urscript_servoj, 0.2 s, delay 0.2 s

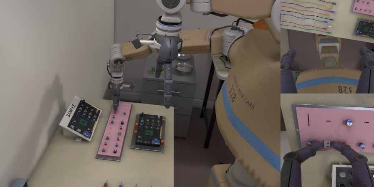R joints 77 35 -122 28 -59 28 16, 445 -521 34, 0 0 -100, 21 98 0, 21, tips 0 -19 146, 0 18 147. L joints 158 -15 -133 74 -31 78 -72, 347 9 470, 0 0 -100, 0 -100 0, 126, tips 0 75 146, 0 -74 147. Torso joints 570. Base. Camera 493 626 848, -12 -83 -54, -99 11 6
servoj([1.3507, 0.6044, -2.1235, 0.4822, -1.0331, 0.4823, 0.2756]) # right
rq_move(212) # right
set_thumb([0.000, -0.019, 0.146]) # right
set_index([0.000, 0.018, 0.147]) # right
servoj([2.7595, -0.2701, -2.3238, 1.2965, -0.5434, 1.3555, -1.2582]) # left
rq_move(0) # left
set_thumb([0.000, 0.075, 0.146]) # left
set_index([0.000, -0.074, 0.147]) # left
set_torso([0.570])
set_base([0.000, 0.000, 0.0000])

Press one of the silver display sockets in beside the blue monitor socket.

servoj([1.3395, 0.5945, -2.1349, 0.4639, -1.0202, 0.4966, 0.2797]) # right
rq_move(242) # right
set_thumb([0.000, -0.013, 0.146]) # right
set_index([0.000, 0.013, 0.147]) # right
servoj([2.7580, -0.2725, -2.3250, 1.2930, -0.5429, 1.3572, -1.2582]) # left
